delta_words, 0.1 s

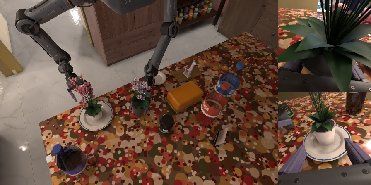R -357 840 588, 57 40 -72, -79 0 -62, 94. L -19 876 500, -32 23 -92, -94 -1 33, 81. Base. Camera 942, -1 81 59, 100 1 0

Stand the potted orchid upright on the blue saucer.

R right 0 L right 14 up 16 away 30 tipnear 1 close 10
